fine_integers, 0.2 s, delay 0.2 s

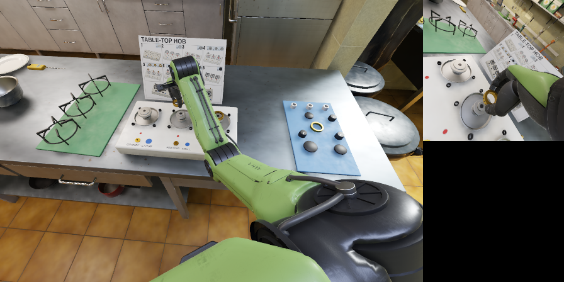R 674 -150 173, 0 0 -100, 100 1 0, 35, tips 15 22 124, 24 71 125, 6 72 125, -10 43 56. Base. Head -26 54. Camera 115 -32 672, 52 -25 -81, -44 -90 0
67411,-15030,17330,22042,22370,-14,3467,1514,2185,12420,2389,7141,12539,603,7165,12525,-999,4284,5559,0,0,0,-4513,9507

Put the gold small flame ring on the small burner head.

67023,-15409,12890,22206,22215,-20,1973,1605,3533,12146,2295,6530,12405,602,6512,12324,-996,4244,5586,0,0,2,-4502,9507
